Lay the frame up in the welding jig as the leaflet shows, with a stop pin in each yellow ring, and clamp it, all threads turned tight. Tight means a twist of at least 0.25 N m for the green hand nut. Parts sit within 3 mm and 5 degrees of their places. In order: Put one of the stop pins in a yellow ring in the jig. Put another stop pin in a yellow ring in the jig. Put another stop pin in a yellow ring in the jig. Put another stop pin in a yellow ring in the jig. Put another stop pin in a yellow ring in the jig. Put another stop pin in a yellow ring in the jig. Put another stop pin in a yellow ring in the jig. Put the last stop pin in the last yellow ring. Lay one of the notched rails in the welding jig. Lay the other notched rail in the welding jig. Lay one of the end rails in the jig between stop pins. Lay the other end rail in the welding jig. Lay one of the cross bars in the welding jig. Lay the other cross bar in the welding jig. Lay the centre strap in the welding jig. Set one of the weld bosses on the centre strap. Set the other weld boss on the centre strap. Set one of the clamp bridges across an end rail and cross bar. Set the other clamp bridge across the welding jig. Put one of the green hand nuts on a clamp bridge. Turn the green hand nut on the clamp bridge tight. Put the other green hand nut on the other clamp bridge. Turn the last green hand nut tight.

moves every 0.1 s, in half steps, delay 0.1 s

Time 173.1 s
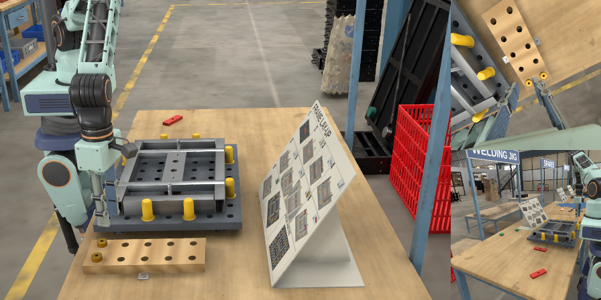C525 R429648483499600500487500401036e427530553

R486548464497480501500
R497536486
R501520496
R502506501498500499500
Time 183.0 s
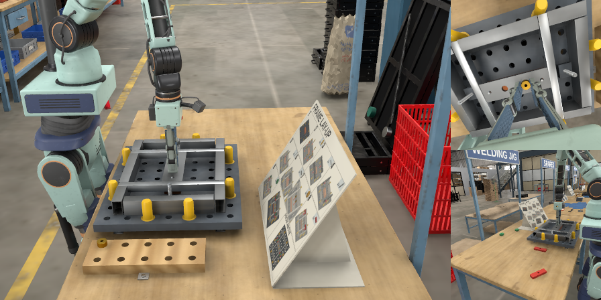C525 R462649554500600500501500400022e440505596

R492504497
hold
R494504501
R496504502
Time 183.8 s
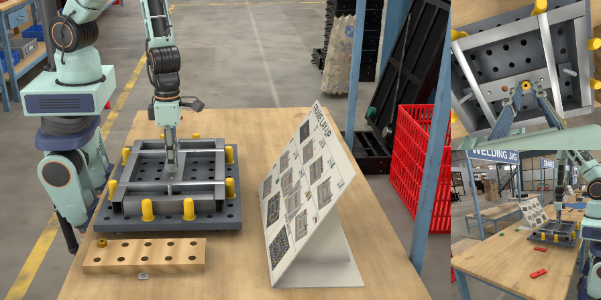C525 R461649554501600499501499400022e440504597

hold
R503504507
R505504506502500501500
R508504506
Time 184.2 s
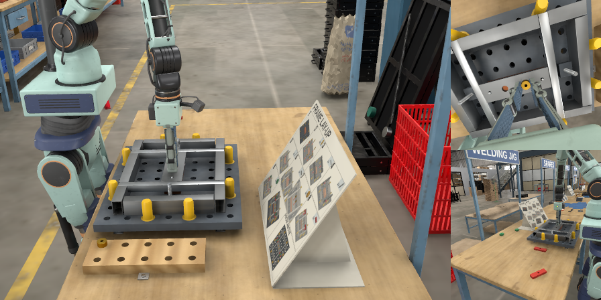C525 R462649554500600499500499400022e441504597

R508506506
R509504504
R509504504
R509504501
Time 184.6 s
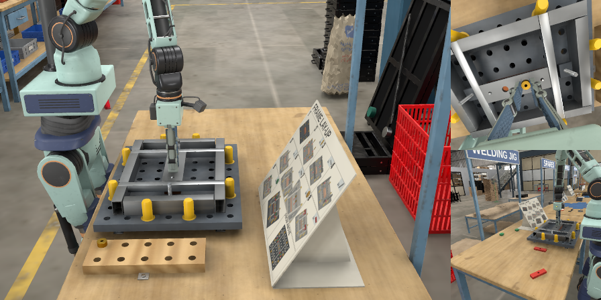C525 R462649554499600499500499400022e441505598

R507504500
R504504501
R503504499
R500504500
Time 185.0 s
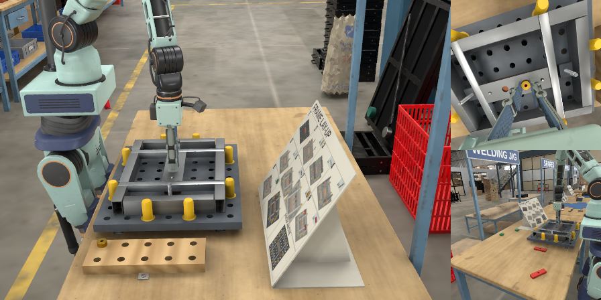C525 R462649554499600499500499400022e441505597

R498504499
hold
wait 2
R498504499
R498504496
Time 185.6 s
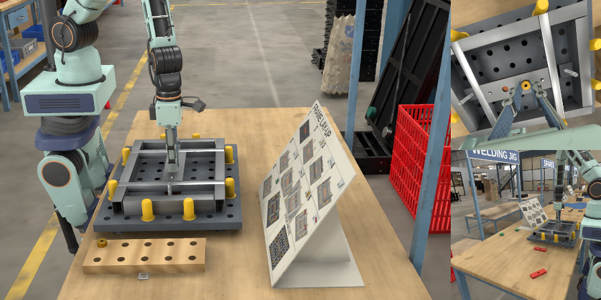C525 R462649554500600499501499400022e441505597

hold
R498504496
R497504493
hold
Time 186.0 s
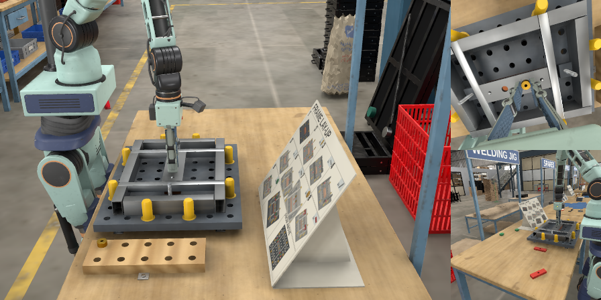C525 R462649554500600500501500400022e441505596

R496504495
hold
R495504494
R492504494
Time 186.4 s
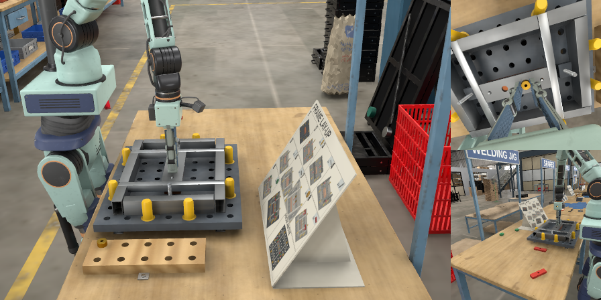C525 R462649554500600500501500400022e440505596

R490504493
R500500500500500500500
hold
hold
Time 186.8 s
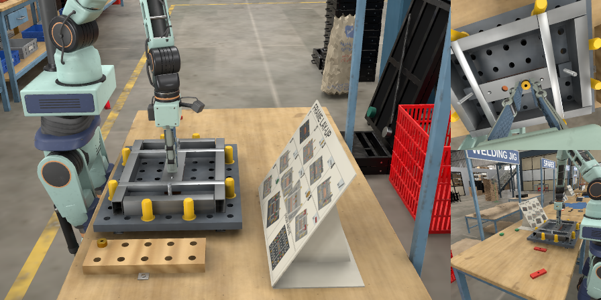C525 R461649554500600500501500400022e440504596

hold
hold
R499500497500500500514
hold
hold
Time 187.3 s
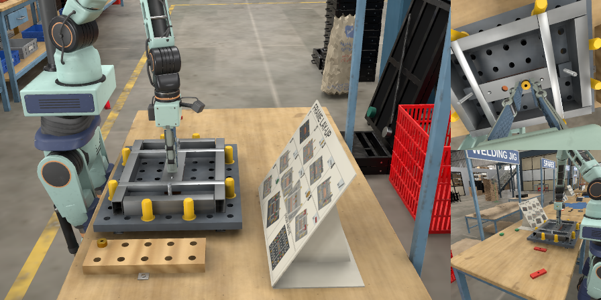C525 R461649553500600500501500400025e440505596

hold
hold
R501490503
R498478499
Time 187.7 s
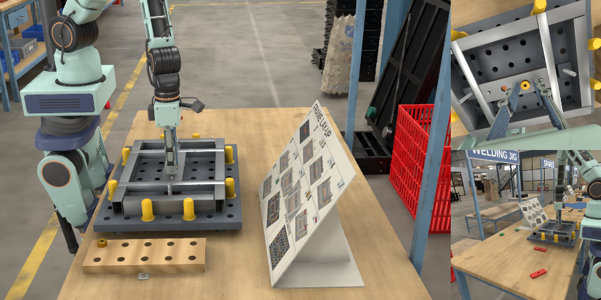C525 R461649553500600500501500400036e440504596

R485470475
R470470445
R454478415
R446486399
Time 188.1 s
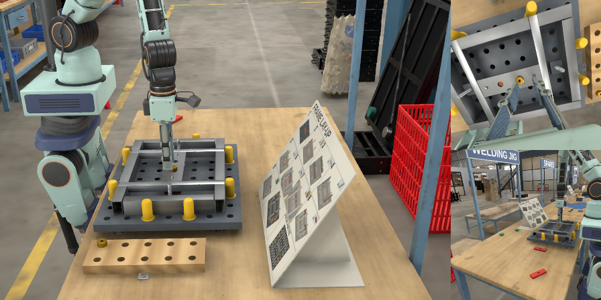C525 R457642545500600500501500400036e435502592

R441494396
R440498393
R440500390
R440504393e489534439
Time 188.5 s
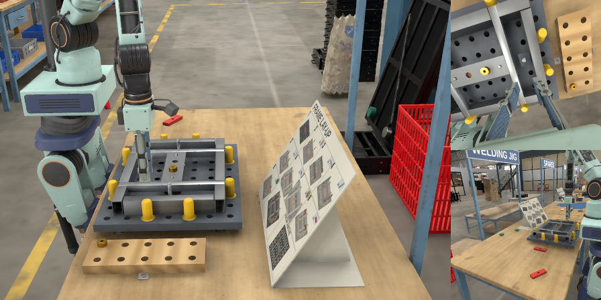C525 R444641522500600501501501400036e431507578

R441510396497502501500e490540437
R443518397
R448534403
R453550414
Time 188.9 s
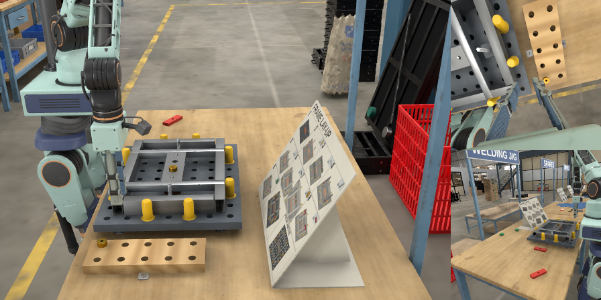C525 R431644499500600500500500400036e427518563

R470558445
R487556474
R496540492
R501520498
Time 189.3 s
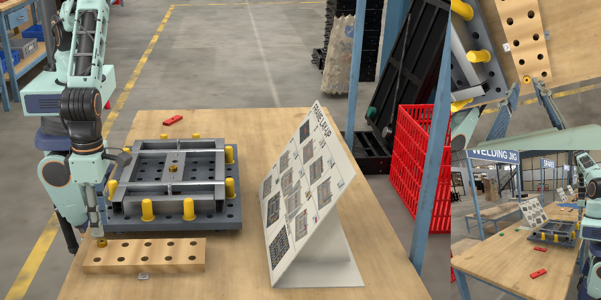C525 R425656489500600501500501400036e426527554

R502506501
hold
hold
R500500500
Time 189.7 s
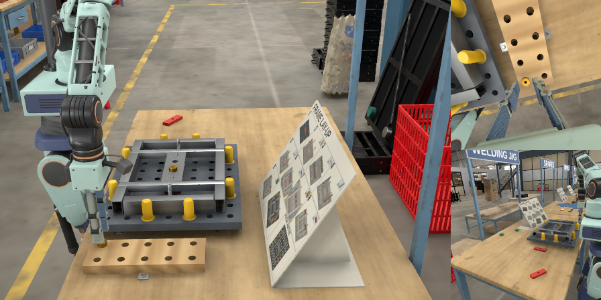C525 R425657489500600500500500400036e426528554

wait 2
R500506500
R500514500
R500522500
R500526500500498500500
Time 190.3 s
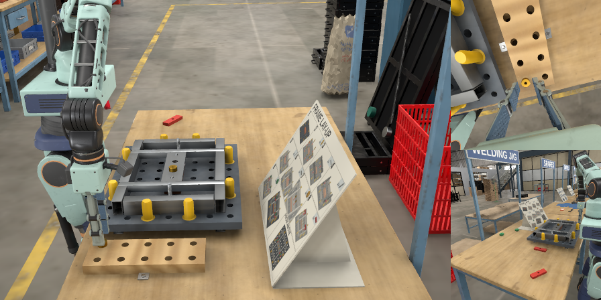C525 R425660489500600500500500400036e426529553

R500520500
R500510500500500500475
hold
hold
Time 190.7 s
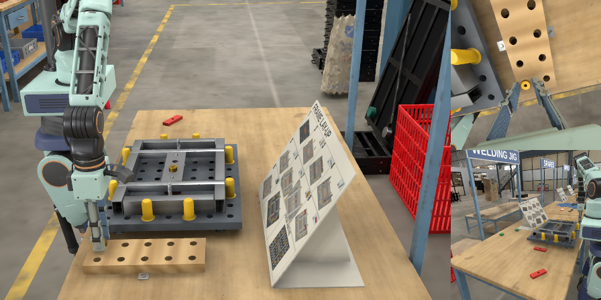C525 R425663489500600500501500400024e426531552

hold
hold
hold
R500498500
R500486500
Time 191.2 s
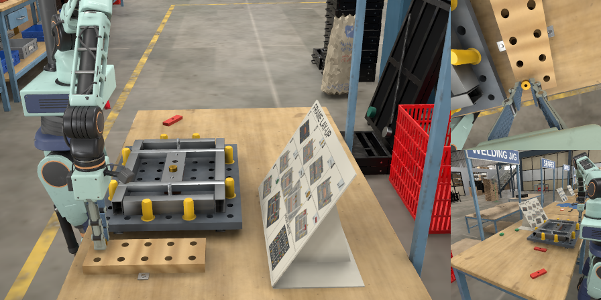C525 R425663489500600500501500400022e426531552

R501470503
R505446511
R512426525
R524420553e514434564
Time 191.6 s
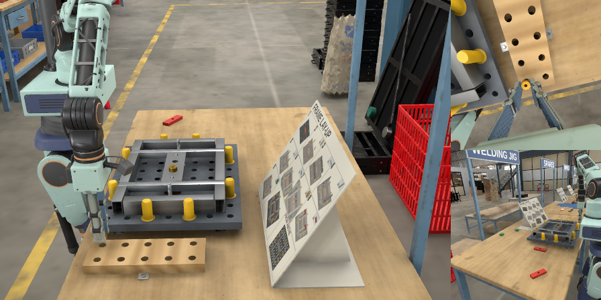C525 R426654490500600499501499400022e426523557

R536428581
R547448601
R550466610
R551482613
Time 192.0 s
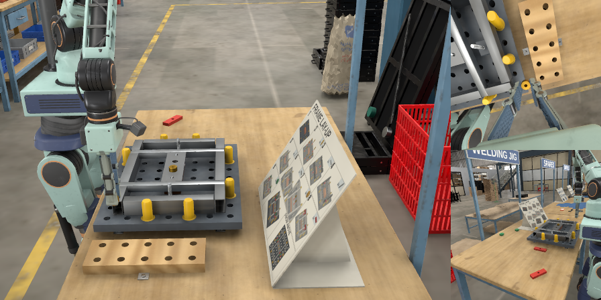C525 R435641509500600499500499400022e429508575

R552490614
R552496614
R552498611
R553502613
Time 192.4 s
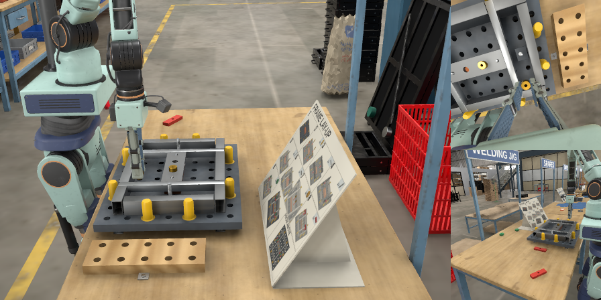C525 R446639534500600499500499400022e430500591

R552506611e516484565
R552508611
R547512604
R536522581
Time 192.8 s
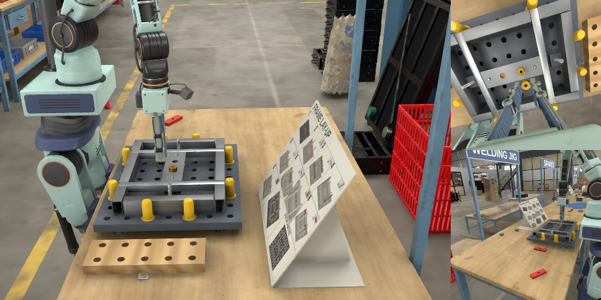C525 R456640555500600499500499400022e433498601

R524528553
R512524525
R504514508
R500506500
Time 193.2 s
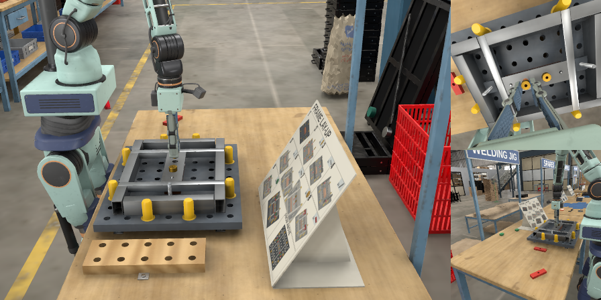C525 R462645568500600499500499400022e437499606

hold
hold
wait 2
R498502499
R498506499
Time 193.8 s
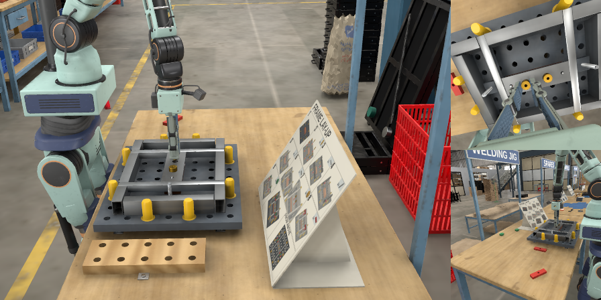C525 R462646568500600500500500400022e437500605

R498510499
R500510500
R502510501
R500510500
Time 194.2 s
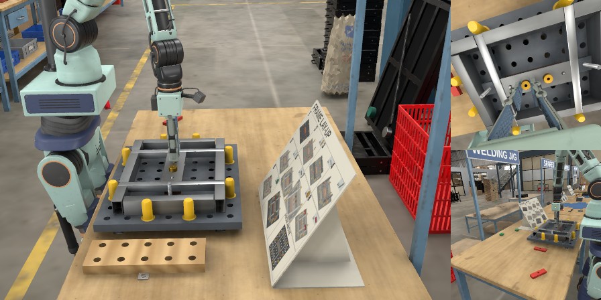C525 R462648568500600500500500400022e438501604

R500510500
R500506500
R500500500
hold
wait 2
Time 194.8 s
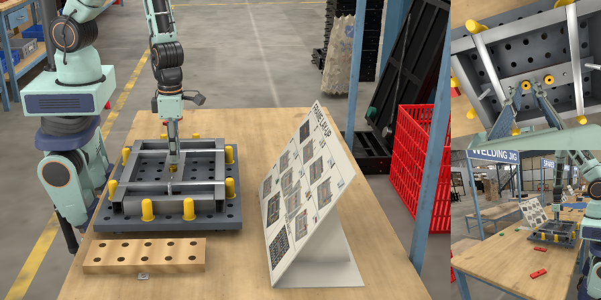C525 R462649568500600500500500400022e439501603

hold
hold
R500500500500500500514
hold
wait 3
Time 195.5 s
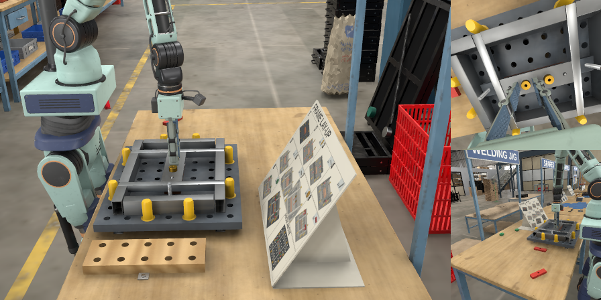C525 R462649568500600500500500400036e439501603

R500492500
R500480500499500502512
R504472519
R507468549500500500500
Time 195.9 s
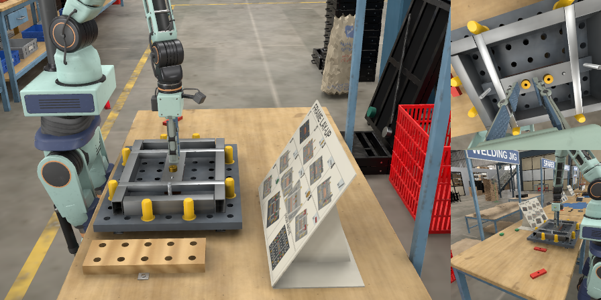C525 R461647568500600499500499400036e438500605

R509472582
R515482605
R517492616
R516496621
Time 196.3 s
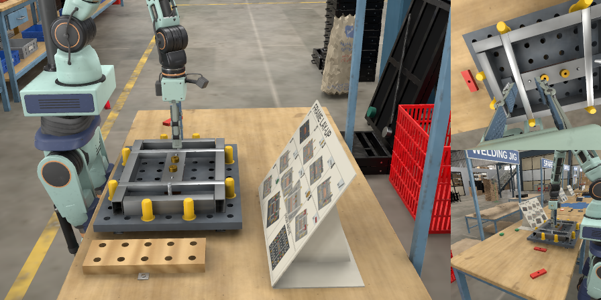C525 R464641584500600499500499400048e433495616

R514502620502502501500
R514506620
R514516620
R515530615e515518562
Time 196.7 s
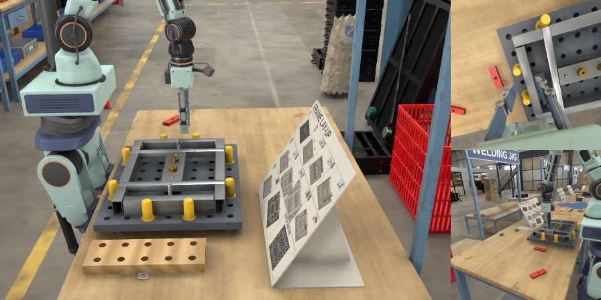C525 R468642614499600499499499400048e431495634

R514550600e537532555
R511572583
R507576553
R503568524
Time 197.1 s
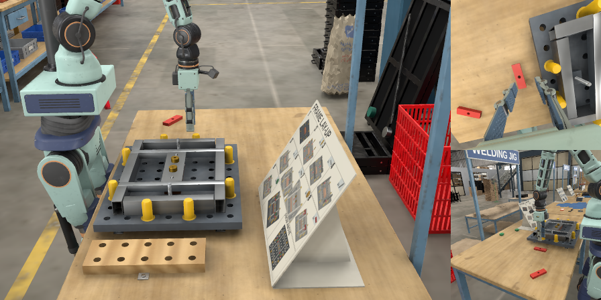C525 R470655634499600499500499400048e441504644

R503548507
R503524499
R501510498501500498500
hold
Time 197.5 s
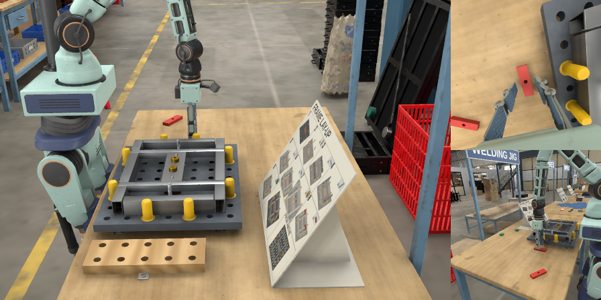C525 R471663636499600499500499400048e448509642

hold
hold
R500506500
R500514500
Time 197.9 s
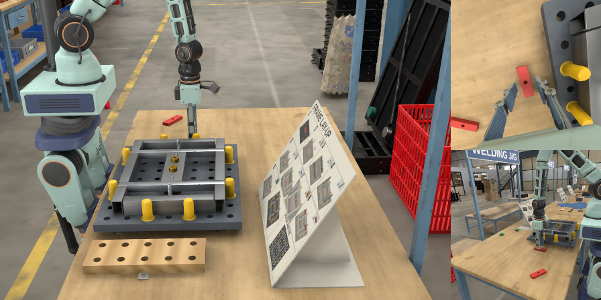C525 R470664636500600499500499400048e448509642

R500522500
R500524500
R500520500
R501510498501502498468
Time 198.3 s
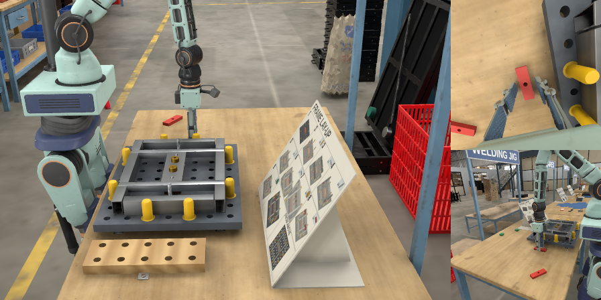C525 R470668636500600499499499400048e451512640

hold
R500500500500500500500
hold
hold
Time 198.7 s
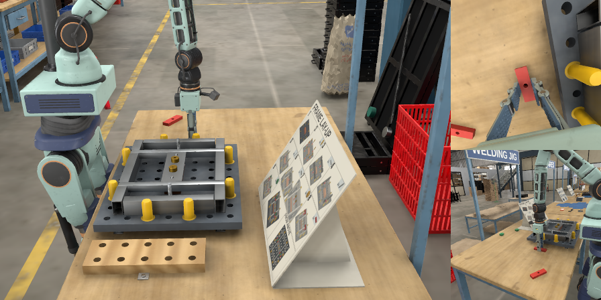C525 R470669636500600500499500400028e453513639

R500500500
R500498500
R500488500
R500472500
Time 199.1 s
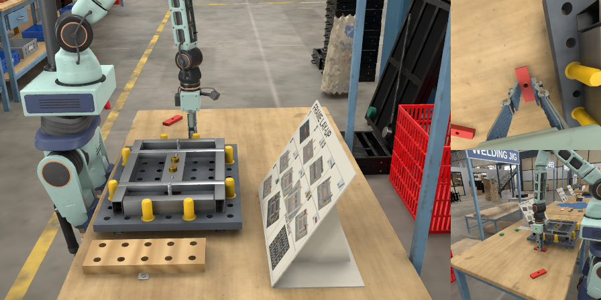C525 R470669636500600500499500400028e452512639

R498444499500496500500
R497418493500492500500
R495404482500480500500
R494402469500466500500
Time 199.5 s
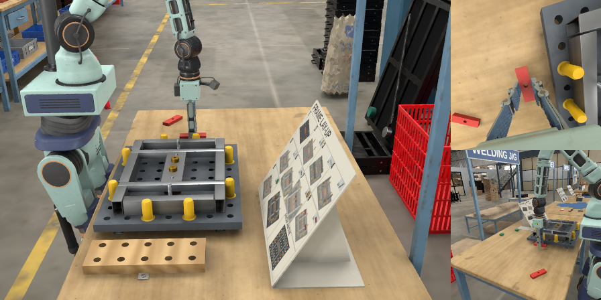C525 R470655635500600500504500400028e438500641

R490414452499446502500
R487430438497428501500
R485456426500420500500
R484478425500416500500
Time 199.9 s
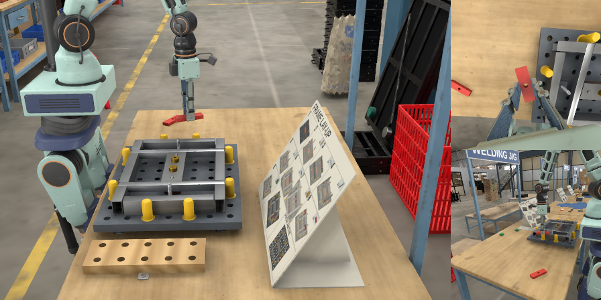C525 R468638623501600500547500412028e424491630

R486492425499414502500e491494457
R485498426497414501500e497498462
R484504428498416499500e502502458
R484510428498420499500
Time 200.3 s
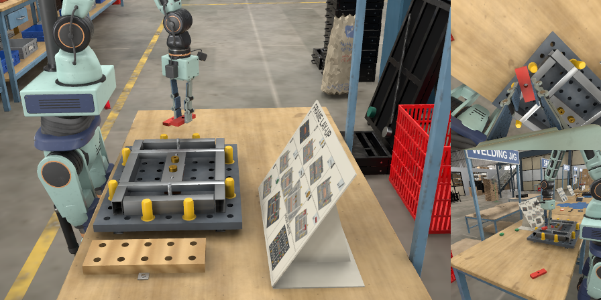C525 R465636609500600500587500450028e423490623

R488520443500436500500
R493526461500454500500
R496522481498476499500
R499512494498492499500
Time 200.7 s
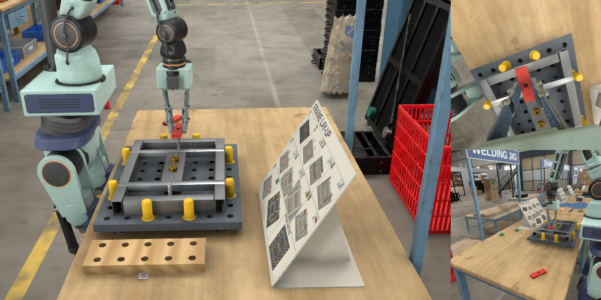C525 R462641596500600500600500499028e427492612

R499504502
hold
hold
hold
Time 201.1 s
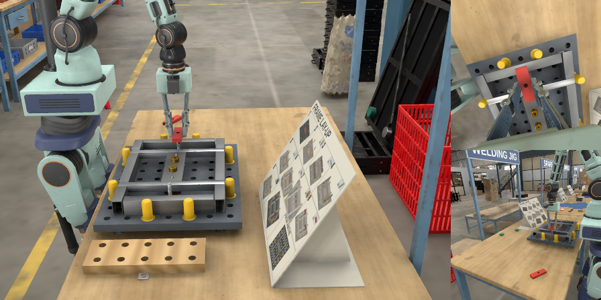C525 R462642596500600500600500500028e427493612

hold
R500500500
R498504499
R498508499
R500510500
R500510500
